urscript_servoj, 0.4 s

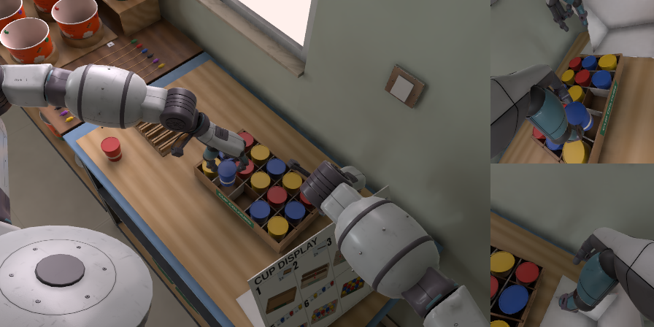R joints 151 58 -116 123 63 -79 91, 701 -264 182, -1 0 -100, 92 -40 -1, 47, tips 21 11 153, 22 104 154, 9 54 93. L joints 139 48 -108 116 92 -43 6, 673 50 142, 0 0 -100, -48 88 0, 31, tips 22 -22 153, 22 -93 154, 9 -55 82. Torso joints 334. Camera 112 -285 1169, 49 24 -84, 48 -88 2
servoj([2.6297, 1.0169, -2.0209, 2.1492, 1.1044, -1.3831, 1.5904]) # right
rq_move(154) # right
set_thumb([0.021, 0.011, 0.153]) # right
set_index([0.022, 0.104, 0.154]) # right
set_middle([0.009, 0.054, 0.093]) # right
servoj([2.4194, 0.8384, -1.8800, 2.0239, 1.6126, -0.7495, 0.1091]) # left
rq_move(188) # left
set_thumb([0.022, -0.022, 0.153]) # left
set_index([0.022, -0.093, 0.154]) # left
set_middle([0.009, -0.055, 0.082]) # left
set_torso([0.334])

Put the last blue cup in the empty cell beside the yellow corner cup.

servoj([2.6307, 1.0182, -2.0207, 2.1504, 1.1046, -1.3836, 1.5908]) # right
set_index([0.022, 0.105, 0.154]) # right
set_middle([0.009, 0.054, 0.092]) # right
servoj([2.3558, 0.8253, -1.9221, 2.0181, 1.5159, -0.6849, 0.1412]) # left
rq_move(219) # left
set_thumb([0.022, -0.027, 0.152]) # left
set_index([0.022, -0.088, 0.154]) # left
set_middle([0.009, -0.055, 0.081]) # left
